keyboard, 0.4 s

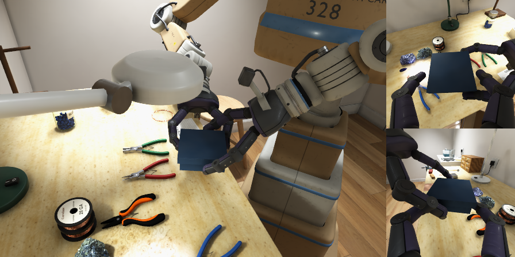R 31 322 415, 6 27 -96, -100 1 -6, 74, tips 0 -47 146, 0 44 147. L 44 304 384, -76 65 1, 3 2 100, 102, tips 0 60 146, 0 -59 146. Camera 470, 3 57 82, 100 -4 0

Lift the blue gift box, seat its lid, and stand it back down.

R> a22 f6 w8 x14 L> d29 r43
